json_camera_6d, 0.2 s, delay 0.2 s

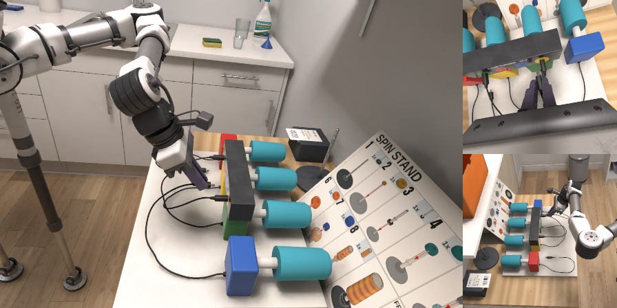R -64 57 597, 43 72 55, 7 58 -81, 11. Camera 553, 13 -81 -57
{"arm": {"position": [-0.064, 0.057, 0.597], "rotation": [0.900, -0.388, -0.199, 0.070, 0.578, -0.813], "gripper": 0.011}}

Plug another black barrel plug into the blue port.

{"arm": {"position": [-0.053, 0.058, 0.642], "rotation": [0.900, -0.388, -0.198, 0.071, 0.579, -0.812], "gripper": 0.000}}
